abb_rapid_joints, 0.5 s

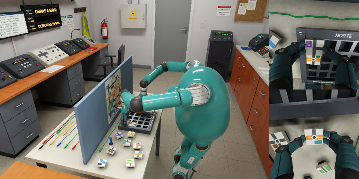R joints 69 55 -77 107 -106 75 -111, 416 -181 32, 2 1 -100, 100 -3 2, 44, tips 0 -31 145, 12 30 146, -12 30 146. L joints 81 34 -80 79 -98 78 -27, 491 73 49, -1 3 -100, 0 -100 -3, 44, tips 0 31 146, 12 -30 146, -12 -30 146. Torso joints 486. Base. Camera 85 1243 910, 25 -87 -43, -96 -27 -1
T_ROB_R: MoveAbsJ [69.0,55.5,-76.6,106.7,-106.2,75.3,-111.4], vmax, fine, tool0;
T_ROB_R: g_MoveTo 43.9;
T_ROB_R: Set_thumb [0.0,-30.5,145.2];
T_ROB_R: Set_index [11.5,30.5,146.3];
T_ROB_R: Set_middle [-11.5,30.5,146.4];
T_ROB_L: MoveAbsJ [81.3,33.6,-80.3,79.3,-98.1,78.5,-27.3], vmax, fine, tool0;
T_ROB_L: g_MoveTo 43.6;
T_ROB_L: Set_thumb [0.0,31.1,145.6];
T_ROB_L: Set_index [11.5,-29.6,146.0];
T_ROB_L: Set_middle [-11.5,-29.7,146.1];
Set_torso [486.2];
Set_base [0.0,0.0,0.0];

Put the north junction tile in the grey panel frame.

T_ROB_R: MoveAbsJ [71.3,56.8,-75.1,108.6,-103.6,77.6,-110.8], vmax, fine, tool0;
T_ROB_R: g_MoveTo 28.9;
T_ROB_R: Set_thumb [0.0,-16.9,142.1];
T_ROB_R: Set_index [11.5,19.5,144.3];
T_ROB_R: Set_middle [-11.5,20.4,144.4];
T_ROB_L: MoveAbsJ [81.3,33.7,-80.2,79.4,-98.1,78.4,-27.3], vmax, fine, tool0;
T_ROB_L: g_MoveTo 50.6;
T_ROB_L: Set_thumb [0.0,35.6,145.1];
T_ROB_L: Set_index [11.5,-34.0,146.0];
T_ROB_L: Set_middle [-11.5,-34.0,146.1];
Set_base [0.0,-0.2,0.0];
